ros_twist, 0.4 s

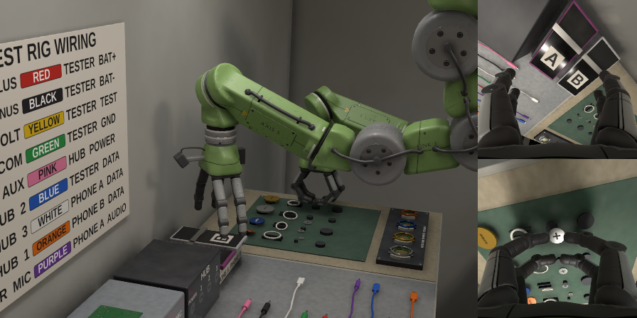R 485 -72 827, 1 1 -100, -98 -22 -1, 18, tips 18 -18 131, 18 17 131, -18 11 128, -18 -10 129. L 434 357 932, 1 0 -100, 88 -48 1, 126, tips 18 74 147, 18 -74 147, -18 -74 147, -18 74 147. Base. Camera -363 1279 1412, 61 -74 -29, -77 -64 2

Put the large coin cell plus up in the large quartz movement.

right_twist: {linear: {x: -0.166, y: 0.073, z: 0.035}, angular: {x: 0.00, y: 0.01, z: 0.00}}
right_gripper: {position: 0.003}
right_thumb: {thumb_x: 0.000, thumb_y: 0.000, thumb_z: 0.000}
right_index: {index_x: 0.000, index_y: 0.000, index_z: 0.000}
right_middle: {middle_x: 0.000, middle_y: 0.000, middle_z: 0.000}
right_ring: {ring_x: 0.000, ring_y: 0.000, ring_z: 0.000}
left_twist: {linear: {x: 0.000, y: 0.000, z: 0.000}, angular: {x: 0.00, y: 0.00, z: 0.00}}
left_gripper: {position: 0.126}
left_thumb: {thumb_x: 0.000, thumb_y: 0.000, thumb_z: 0.000}
left_index: {index_x: 0.000, index_y: 0.000, index_z: 0.000}
left_middle: {middle_x: 0.000, middle_y: 0.000, middle_z: 0.000}
left_ring: {ring_x: 0.000, ring_y: 0.000, ring_z: 0.000}
cmd_vel: {linear: {x: 0.000, y: 0.000}, angular: {z: 0.000}}
